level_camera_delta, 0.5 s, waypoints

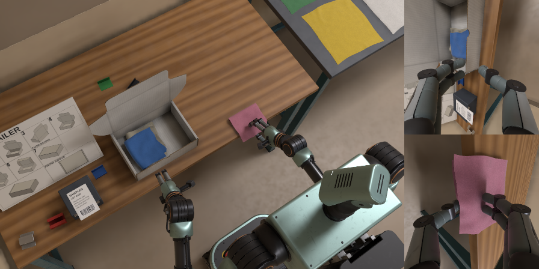R 321 1676 702, -49 68 55, -38 -73 57, 34, tips 0 -26 146, 12 25 146, -12 25 146. L -41 1499 425, -23 76 61, 42 65 -64, 22, tips 0 21 145, 12 -19 147, -12 -19 146. Base. Camera 2476, 6 93 37, 100 -6 0

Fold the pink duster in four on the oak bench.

R503506496500500500520t500490500i500511500m500511500 L500500500500500500501t500500500i500500500m500500500 B500500500
